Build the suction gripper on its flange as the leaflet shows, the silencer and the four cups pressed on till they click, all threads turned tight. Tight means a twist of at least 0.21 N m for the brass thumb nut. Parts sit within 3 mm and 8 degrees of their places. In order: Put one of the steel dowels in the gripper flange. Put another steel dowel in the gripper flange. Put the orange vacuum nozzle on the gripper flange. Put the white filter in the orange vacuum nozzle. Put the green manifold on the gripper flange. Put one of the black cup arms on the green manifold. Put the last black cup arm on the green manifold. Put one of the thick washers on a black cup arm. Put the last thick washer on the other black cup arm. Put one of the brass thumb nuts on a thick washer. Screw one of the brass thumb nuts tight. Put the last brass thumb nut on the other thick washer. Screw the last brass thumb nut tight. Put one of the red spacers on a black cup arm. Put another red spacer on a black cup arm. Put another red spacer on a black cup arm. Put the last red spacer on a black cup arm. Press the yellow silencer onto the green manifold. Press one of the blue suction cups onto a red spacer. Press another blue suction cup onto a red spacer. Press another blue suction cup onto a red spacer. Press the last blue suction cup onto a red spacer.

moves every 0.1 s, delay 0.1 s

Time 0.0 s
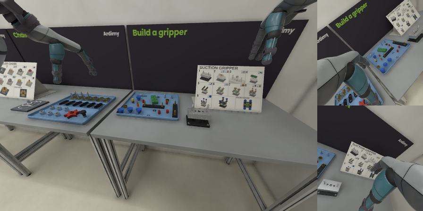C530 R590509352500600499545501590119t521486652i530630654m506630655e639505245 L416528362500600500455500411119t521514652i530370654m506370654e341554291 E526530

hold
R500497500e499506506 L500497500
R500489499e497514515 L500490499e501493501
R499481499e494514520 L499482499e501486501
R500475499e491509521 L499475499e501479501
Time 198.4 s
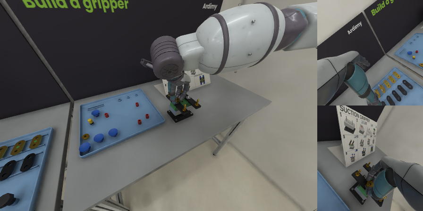C542 R524579351502600503574496567018t520539653i534577654m509577654e613501326 L347522278500600500525500403119t521514652i530370654m506370654e338549176 E485542

R500500501500501499500
Rt505517495
hold
Rt503511497i499495499m499495498
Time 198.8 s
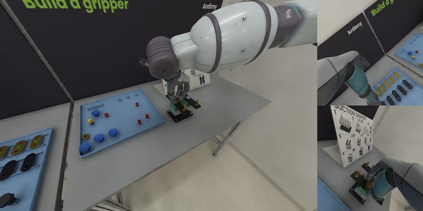C542 R523579351503600503575496566018t521538653i534577654m509577654e612501326 L347522278500600500525500403119t521514652i530370654m506370654e338549176 E485542

R500500501500498500500t500502500i500499500m500499500
R500500501500495500500t499499500i500501500m500501500
R500500500500488500500e510497493
R500500500500478500500t500500499m500501500
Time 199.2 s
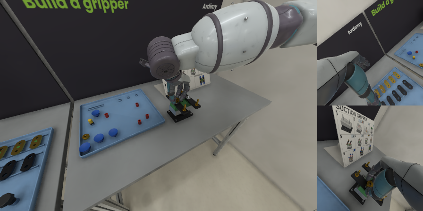C542 R523579351503600503571496570021t520536653i534578655m509578655e614500324 L347522278500600500525500403119t521514652i530370654m506370654e338549176 E485542

R501500499500467500500t500499500i500501500m500501500
R502500499500458500500t500497500i500504500m500504500e547513472
R502500499501453501500t500496500i500505500m500506500
R502500499501451501500t501497500e558526459
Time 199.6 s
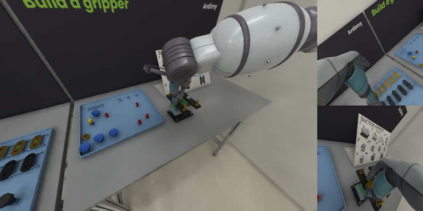C542 R524579351502600503527496596026t520534653i534580655m509581655e632505314 L347522278500600500525500403119t521514652i530370654m506370654e338549176 E485542

R502500499501453501500t501499500m500502500
R502499500500455502500
R502499500500459502500e536523465
R502499501500462502500
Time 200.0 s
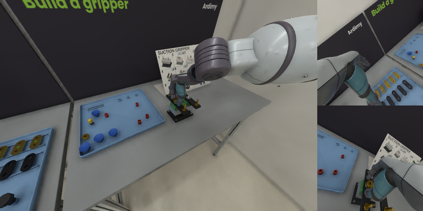C542 R524579351500600504460496592031t521532653i534583655m509584655e649515299 L347522278500600500525500403119t521514652i530370654m506370654e338549176 E485542

R501500501500464502500
R501501502500466501500
R501500502500467501500e506514495
R500500502499468501500
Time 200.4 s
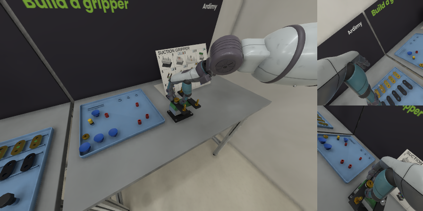C542 R524579351498600504419496559031t521532653i534583655m509584655e654521294 L347522278500600500525500403119t521514652i530370654m506370654e338549176 E485542

R500500502499467501500e498515507
R500500502499466501500
R500501501499465500500
R499500501499467500500
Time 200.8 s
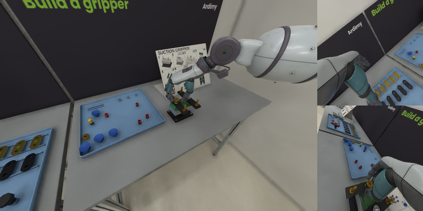C542 R524579351496600502401496514031t521532653i534583655m509584655e652526299 L347522278500600500525500403119t521514652i530370654m506370654e338549176 E485542

R499500501498471500500
R499500501498479500500
R499500500499490500500
hold
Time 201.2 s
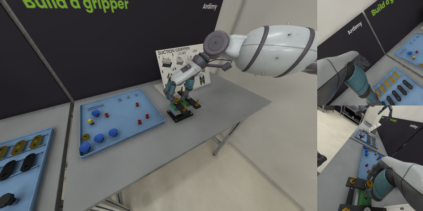C542 R524579352495600499403495477031t521532653i534583655m509584655e647527305 L347522278500600500525500403119t521514652i530370654m506370654e338549176 E485542

hold
hold
R500500501500501500500t501504500i500497500m500496500
R500500501500502500500t501506500i500495500m500495500
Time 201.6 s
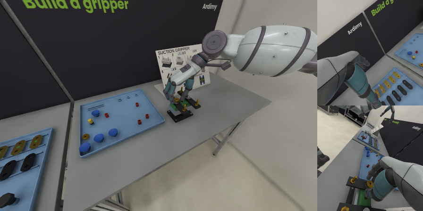C542 R524579352495600499403495477031t521532653i534583655m509584655e647527305 L347522278500600500525500403119t521514652i530370654m506370654e338549176 E485542

R500500500500504500500i500495500m500495500
R500500499500506500500t500505500i500495500m500495500e504497495
R501500499500512500500t500499500i499500500m500495500
R501500499500519500500t500502499i499498499m500498499
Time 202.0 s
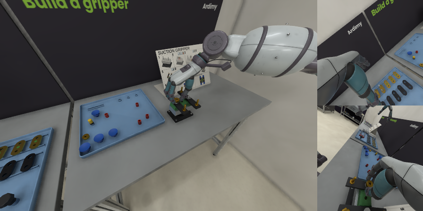C542 R524579352496600500401496484021t521537654i534579655m509578655e649526303 L347522278500600500525500403119t521514652i530370654m506370654e338549176 E485542

R501500499500527500500t502509497i499495498m500496497
R501500499500533501500t502516496i499492498m500493497e513495481
R500500499500534501500t502518495i499491498m499492497
R500499498500534501500
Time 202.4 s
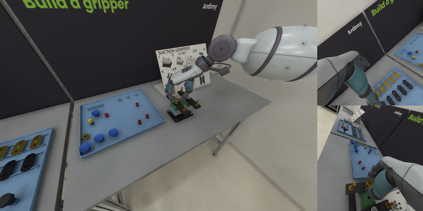C542 R524579351496600501403496526019t521539653i534579655m509578654e654524296 L347522278500600500525500403119t521514652i530370654m506370654e338549176 E485542

R500499498500534500500t502515495
R499499499501534500500
R499499499501535500500t503515496i498490497
R499499499501536500500
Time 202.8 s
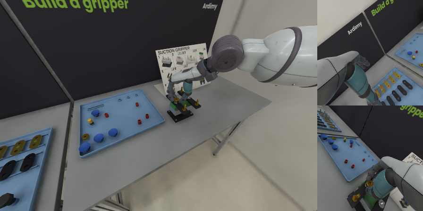C542 R524579351497600502428496569018t521539652i534578655m508577654e654523295 L347522278500600500525500403119t521514652i530370654m506370654e338549176 E485542

R499500499500538500500
R498500499500541499500
R498500500500544499500e462480538
R498500500500548499500
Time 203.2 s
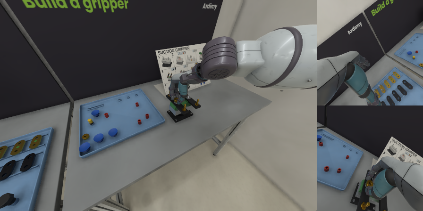C542 R524579351498600503478496597018t521539653i534578655m508577654e644518306 L347522278500600500525500403119t521514652i530370654m506370654e338549176 E485542

R498500501500551498500e442475547
R498500501500552498500
R498500501500549498500e439474536
R498500502500539498500e450465522
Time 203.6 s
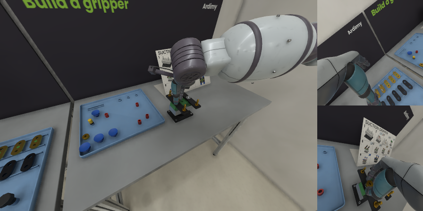C542 R524579351500600504549497587018t521539653i534578655m508576654e622510323 L347522278500600500525500403119t521514652i530370654m506370654e338549176 E485542

R499499502500527497500
R500500501499514498500e481489507
hold
hold
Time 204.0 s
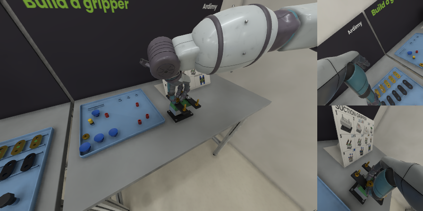C542 R524579351502600503575496566018t520538653i534577654m508576654e613503326 L347522278500600500525500403119t521514652i530370654m506370654e338549176 E485542

R500500501
Rt502511497i499495498m500497498
R500500501500499499500t500503500i500499500m500499500
R500500501500495500500t500499500i500501500m500501500
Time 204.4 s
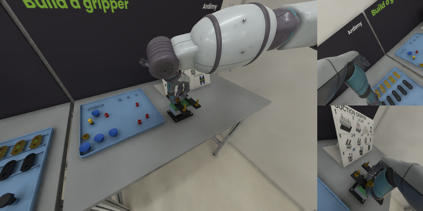C542 R524579351503600503574496567020t520537653i534578655m508576654e612503326 L347522278500600500525500403119t521514652i530370654m506370654e338549176 E485542

R500500501500487500500
R501500500500478500500t500499500i500501500m500501500
R501500499501467500500i500501500m500501500e534506480
R501500499501458500500t500497500i500504500m500504500
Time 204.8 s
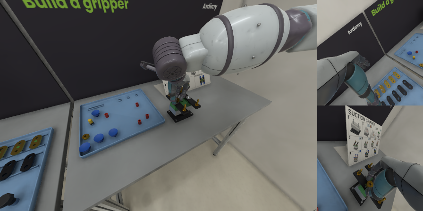C542 R524579351503600504543496590023t520535654i534579655m508578654e621504321 L347522278500600500525500403119t521514652i530370654m506370654e338549176 E485542

R502499499500452501500t500496500m500505500e558519462
R503500499500450501500t500496499
R503500499501452501500t500498500e553527457
R502500500501455502500t501500500i500501500m501501500
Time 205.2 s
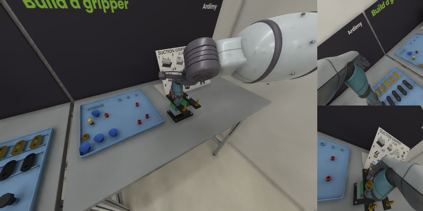C542 R524579351501600504482496598031t520532653i534582655m508583654e642513306 L347522278500600500525500403119t521514652i530370654m506370654e338549176 E485542

R501499501500459502500
R501500501500462502500t501501500e525517473
R501501501499464502500
R501500501499466502500
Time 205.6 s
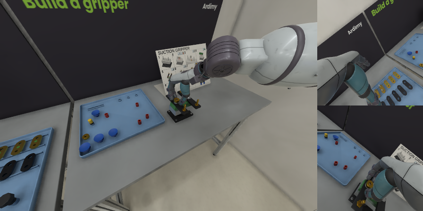C542 R524579351498600503431496572031t521532653i534583655m509583654e653520296 L347522278500600500525500403119t521514652i530370654m506370654e338549176 E485542

R501500502500467502500
R501500502500468501500
R501500502499467501500e496515508
R500500502499466500500
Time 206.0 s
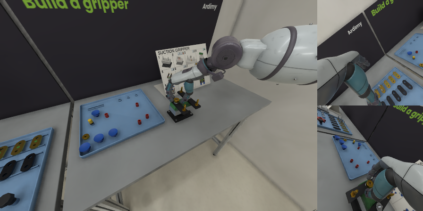C542 R524579351496600502405496531031t521532653i534583655m509583654e654524296 L347522278500600500525500403119t521514652i530370654m506370654e338549176 E485542

R500501501499465500500
R499500501499467500500
R499501501499471500500
R498500501499480500500
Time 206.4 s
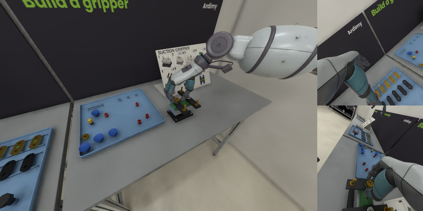C542 R524579352495600501401496484030t521532653i534583655m509583654e649527303 L347521278500600500525500403119t521514652i530370654m506370654e338549176 E485542

R499500500499491500500
hold
hold
Rt500501500
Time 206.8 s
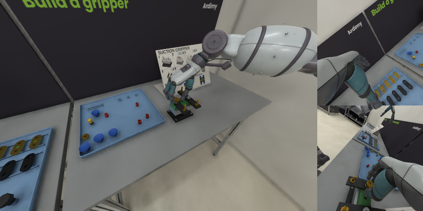C542 R524579352495600499403495476030t521532653i534583655m509583654e647527305 L347521278500600500525500403119t521514652i530370654m506370654e338549176 E485542

R500500500499501500500t500504500i500496500m500496500
R500500500499503500500t500505500i500495500m500495500
R500500500500504500500t500505500i500495500m500495500
R500500500500506500500t500505500i500495500m500495500
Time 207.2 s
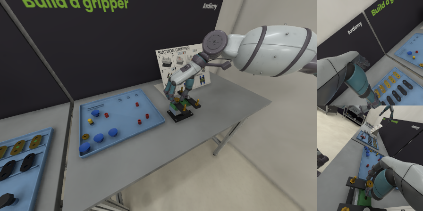C542 R524579351495600499402495480023t521536653i534579655m509579655e648527304 L347522278500600500525500403119t521514652i530370654m506370654e338549176 E485542

R501500500500512500500t500499500i500500499m500498500
R501500499500519500500t501506498i499497499m500498499
R501500499500527500500t502513496i499494498m500495497e514496482
R501500499500533500500t502518495i498491498m500492497
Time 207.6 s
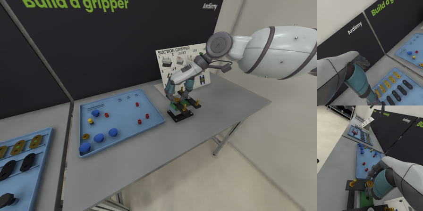C542 R524579351496600499400496507020t521538653i534579654m509578654e652527299 L347522278500600500525500403119t521514652i530370654m506370654e338549176 E485542

R500499499501534500500m500492497
R500499499501534501500i498490498
R499499499501533501500
R499499499501534500500i499491497
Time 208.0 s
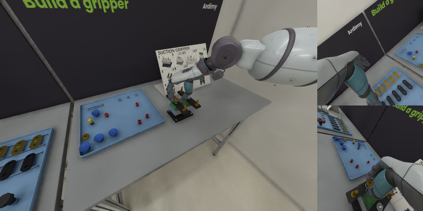C542 R524579351496600502416496554018t520539653i533578655m509578654e655526295 L347522278500600500525500403119t521514652i530370654m506370654e338549176 E485542

R500499499501535500500
R500499499501535500500
R499499499500537500500
R499499500500540500500e474483528
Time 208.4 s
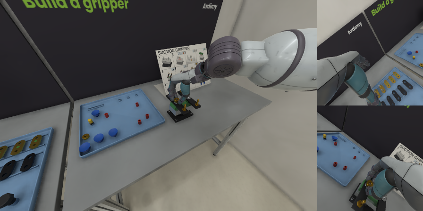C542 R524579351497600503454496589018t520540653i534578654m509578654e651524299 L347522278500600500525500403119t521514652i530370654m506370654e338549176 E485542

R499500500500543499500
R498500500500547498500
R498500501500551498500e444478548
R498500502500552498500t504515496e440477545
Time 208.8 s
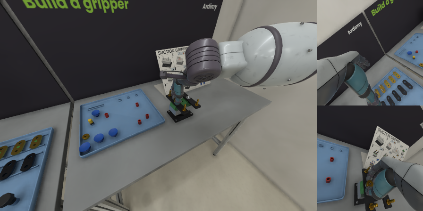C542 R524579351499600503521497598018t520539653i534577654m509577654e634517316 L347522278499600500525500403119t521514652i530370654m506370654e338549176 E485542

R498500501500549498500e439469536
R499500501500540498500e449461522
R499499501500529498500e461461511
R500499501499516498500
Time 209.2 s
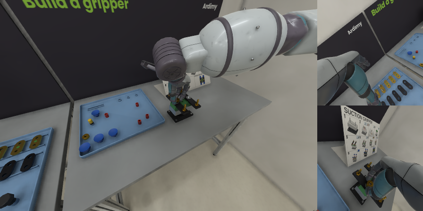C542 R524579351501600504572497569018t521539653i534577654m509577654e614503325 L347522278500600500525500403119t521514652i530370654m506370654e338549176 E485542

hold
hold
R500499501500498499500t503512497i499495499m499495498
R500500501500496499500t501504499i500499499m500499499
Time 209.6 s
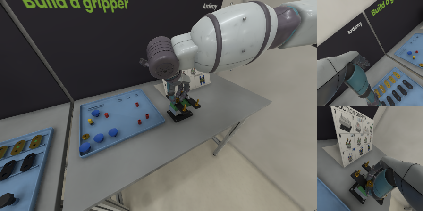C542 R523579351503600503574496567018t521538653i534577654m509577654e612501326 L347522278500600500525500403119t521514652i530370654m506370654e338549176 E485542

R500500501500489500500t500499500i500501500m500501500
R501500500500479500500e520500488
R501500500501467500500t500499500i500501500m500501500
R501500499501458500500i500501500m500501500
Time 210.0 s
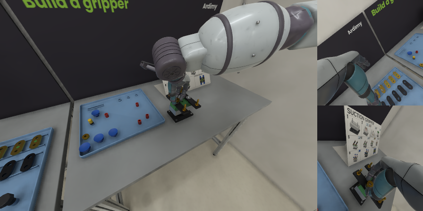C542 R524579351503600503551496586022t521536653i534579654m509578654e620502321 L347522278500600500525500403119t521514652i530370654m506370654e338549176 E485542

R502500499500453501500t500498500i500503500m500504500e556520464
R502499499500451501500t500497500m500504500
R502499499501452502500e555526456
R502500500501455502500i500501500
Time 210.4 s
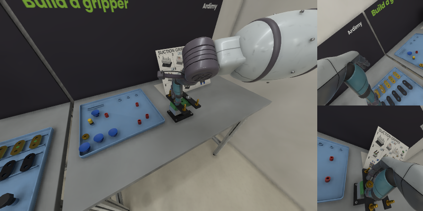C542 R524579351501600504484496599028t521533653i534581654m509583654e642511306 L347522278500600500525500403119t521514652i530370654m506370654e338549176 E485542

R502500500500458502500i500501500
R502500501500461502500i500501500
R501500501500464502500i500501500
R501500501500466501500e511507487
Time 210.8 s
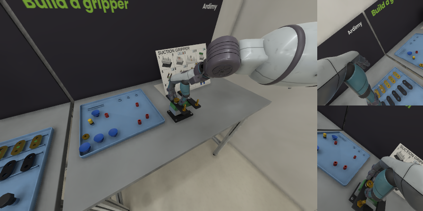C542 R524579351498600504432496573029t521533653i534582654m509583654e653520296 L347522278500600500525500403119t521514652i530370654m506370654e338549176 E485542

R501500502499467501500
R500500502499468501500e502513501
R500500502499468501500e497519508
R501501502499467501500
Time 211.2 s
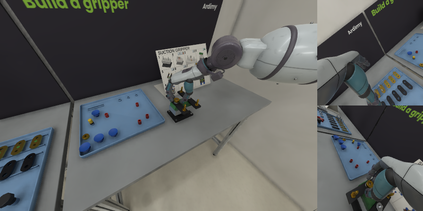C542 R524579351497600502406496533030t521533653i534583654m509583654e654524296 L347522278500600500525500403119t521514652i530370654m506370654e338549176 E485542

R500501502499465501500
R499500501499463500500
R498500501499465500500
R498500501499469500500
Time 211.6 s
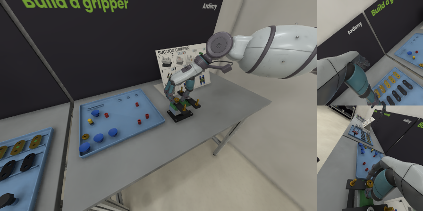C542 R524579352495600500402496482030t521533653i534583654m509583654e648526303 L347521278500600500525500403119t521514652i530370654m506370654e338549176 E485542

R499501501499479500500
R500500500499491500500
R500500499
hold
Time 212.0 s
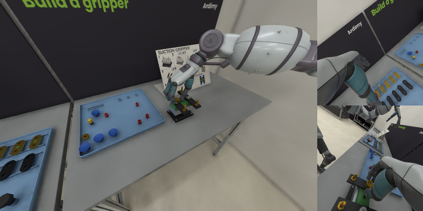C542 R524579352495600499407495464030t521533653i534583654m509583654e645527307 L347522278500600500525500403119t521514652i530370654m506370654e338549176 E485542

Rt500501500i500501500
Rt500504500i500497500m500496500
R500500500500502499500t500505500i500496500m500495500
R500500500500503499500t500505500m500495500e503497497
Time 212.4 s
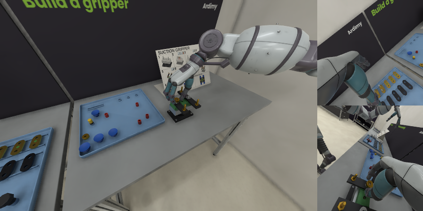C542 R524579351496600498406496465024t521536653i534581654m509580654e645527307 L347522278500600500525500403119t521514652i530370654m506370654e338549176 E485542

R501500500500504500500t500505500i500496500m500495500e503495496
R500500500500509500500t500499500i500499500m500499500
R500500499500515500500t501512496i499495498m500494497
R501500499500524501500t503525491i498489496m499489494
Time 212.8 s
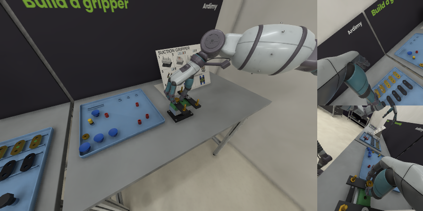C542 R524579351496600499403496478020t521537653i534578654m509578654e647526305 L347522278500600500525500403119t521514652i530370654m506370654e338549176 E485542

R501500499500532501500t504534487i497486495m499485493
R501499498500536501500t504532488
R500498498501535501500i497485495e513495481
R500498499501534500500
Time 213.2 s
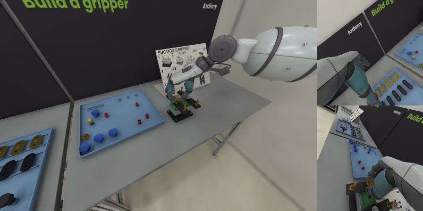C542 R524579351496600500404496527017t521541653i533578654m509577654e654526296 L347522278500600500525500403119t521514652i530370654m506370654e338549176 E485542

R499499499501534500500
R499499499501534501500
R499498499501534501500e497503504
R499499499500536500500e492508513
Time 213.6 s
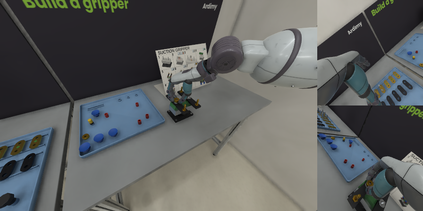C542 R524579351497600502429496570017t521540653i533578654m509577654e654525295 L347522278500600500525500403119t521514652i530370654m506370654e338549176 E485542

R499499500500539500500
R499498500501537500500
R499498500501530499500
R499499500501519499500
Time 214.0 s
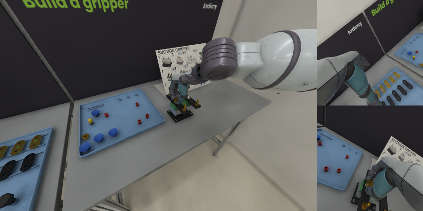C542 R524579351498600504473496596017t521540653i533578654m509577654e648525304 L347522278500600500525500403119t521514652i530370654m506370654e338549176 E485542

R499498501501509499500
hold
hold
R500499501500501499500
